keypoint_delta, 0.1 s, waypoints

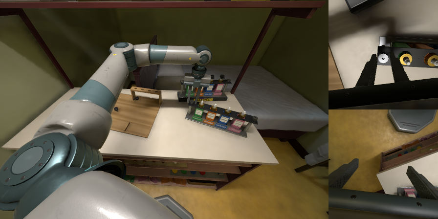R 449 298 77, 0 100 0, -83 0 56, 128. L 167 426 512, 0 100 0, 98 0 -21, 33. Base. Head 34 44. Camera 556, 0 70 72, 100 0 0

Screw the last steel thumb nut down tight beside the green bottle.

R501500500499501500499501500 L501500500500500512498500487 B500500500 E497500
